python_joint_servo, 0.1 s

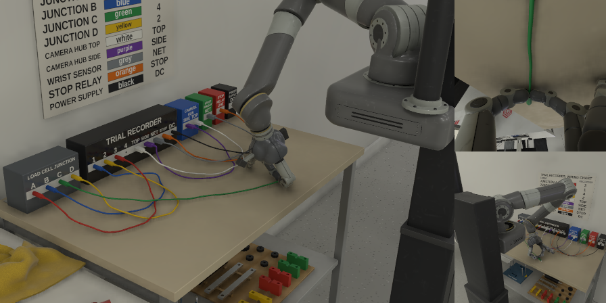R joints 35 76 43 128 -123 81 93, 364 -40 7, -14 -40 -91, 90 -44 6, 0, tips 0 -15 158, 30 123 158, 0 9 161, -30 119 162. Torso joints 946. Base. Camera -388 1323 761, 52 -76 -40, -82 -58 3
arm.servo_j([0.615, 1.331, 0.747, 2.227, -2.145, 1.411, 1.620])
arm.gripper.move(0.000)
arm.move_thumb(0.000, -0.015, 0.158)
arm.move_index(0.030, 0.123, 0.158)
arm.move_middle(0.000, 0.009, 0.161)
arm.move_ring(-0.030, 0.119, 0.162)
torso.move(0.946)
base.move(0.000, 0.000, 0.000)

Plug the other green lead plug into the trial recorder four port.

arm.servo_j([0.618, 1.324, 0.750, 2.232, -2.135, 1.412, 1.612])
arm.move_thumb(0.000, -0.010, 0.156)
arm.move_index(0.030, 0.116, 0.164)
arm.move_middle(0.000, 0.001, 0.156)
arm.move_ring(-0.030, 0.111, 0.168)
